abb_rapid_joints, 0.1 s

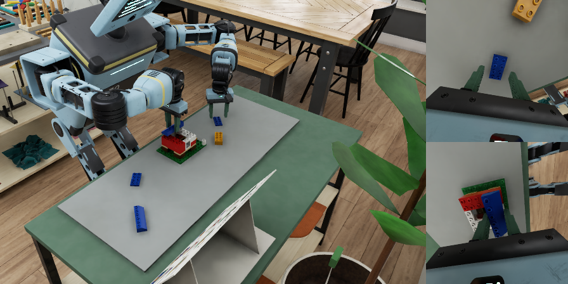R joints 125 12 -94 112 94 -85 12, 374 17 110, -1 0 -100, -100 2 1, 31. L joints 116 64 -97 126 82 -83 19, 408 281 48, 0 0 -100, -70 -72 0, 54. Torso joints 366. Base. Camera 1175 -880 938, -45 66 -60, 81 59 4
T_ROB_R: MoveAbsJ [125.2,11.5,-94.4,112.5,93.7,-84.9,11.5], vmax, fine, tool0;
T_ROB_R: g_MoveTo 30.7;
T_ROB_L: MoveAbsJ [116.2,64.0,-97.3,126.2,82.4,-82.6,18.7], vmax, fine, tool0;
T_ROB_L: g_MoveTo 54.4;
Set_torso [365.6];
Set_base [0.0,0.0,0.0];

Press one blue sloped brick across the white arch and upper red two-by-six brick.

T_ROB_R: MoveAbsJ [124.8,11.3,-94.8,112.7,93.1,-84.5,12.8], vmax, fine, tool0;
T_ROB_R: g_MoveTo 0.4;
Set_base [-0.1,-0.1,0.0];
